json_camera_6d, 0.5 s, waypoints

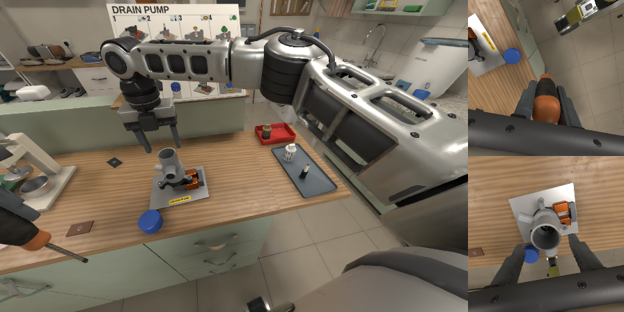R -196 -29 431, 0 72 69, 96 -19 20, 68. L -270 83 182, 2 73 68, -38 64 -67, 29. Base. Head -20 44. Camera 473, 0 -72 -69
{"right": {"position": [-0.196, -0.029, 0.431], "rotation": [-0.275, -0.662, 0.697, 0.961, -0.190, 0.198], "gripper": 0.068}, "left": {"position": [-0.270, 0.083, 0.182], "rotation": [0.927, 0.242, -0.288, -0.375, 0.637, -0.673], "gripper": 0.029}, "base": [0.000, 0.000, 0.000], "head": [-0.350, 0.767]}

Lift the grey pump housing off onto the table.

{"right": {"position": [-0.196, 0.007, 0.468], "rotation": [-0.274, -0.664, 0.695, 0.962, -0.189, 0.199], "gripper": 0.068}, "left": {"position": [-0.270, 0.082, 0.182], "rotation": [0.927, 0.241, -0.288, -0.375, 0.637, -0.673], "gripper": 0.000}, "base": [0.000, 0.000, 0.000], "head": [-0.348, 0.766]}
